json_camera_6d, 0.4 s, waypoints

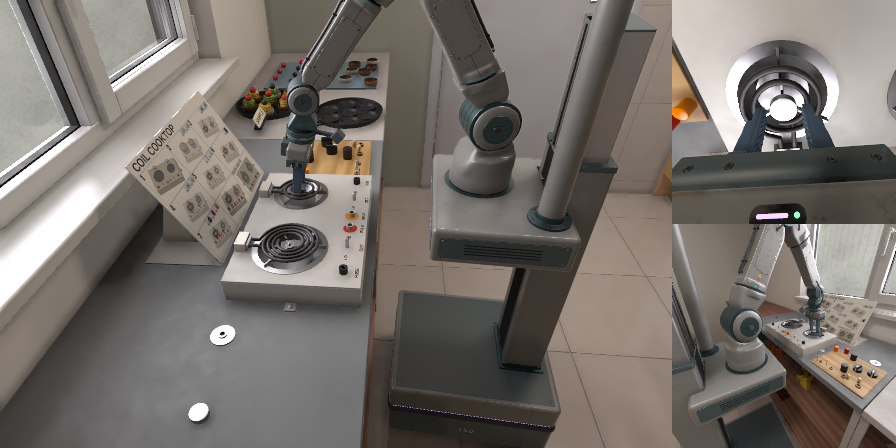R -92 -102 1101, -9 78 61, -12 60 -79, 40. Base. Camera 668, -4 -80 -60
{"arm": {"position": [-0.092, -0.102, 1.101], "rotation": [0.988, 0.147, -0.039, -0.121, 0.603, -0.789], "gripper": 0.040}, "base": [0.000, 0.000, 0.000]}

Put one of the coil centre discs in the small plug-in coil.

{"arm": {"position": [-0.094, -0.107, 1.098], "rotation": [0.988, 0.146, -0.039, -0.121, 0.603, -0.789], "gripper": 0.040}, "base": [0.000, 0.000, 0.000]}
